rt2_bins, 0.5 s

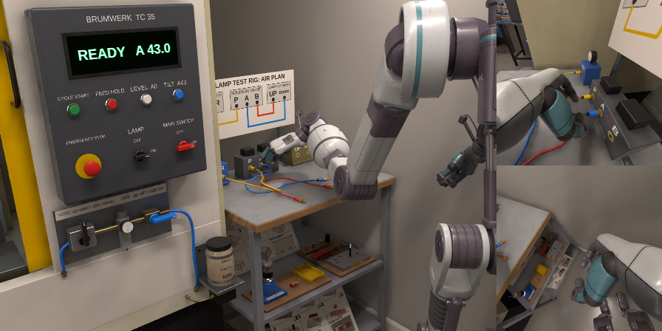R 351 67 89, -16 74 -66, 78 -31 -54, 15, tips 24 33 133, 26 83 135, 8 55 93. L 622 688 75, 35 49 -80, 78 -62 -3, 16, tips 24 -33 133, 26 -83 135, 9 -55 93. Base. Camera -1240 341 645, 93 22 -29, 21 -98 -5

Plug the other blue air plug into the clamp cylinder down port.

0 128 128 128 128 128 128 222 128 128 128 128 128 128 128 128 128 127 119 134 127 127 63 220 128 128 128 128 128 128 128 128 128 128 128 128
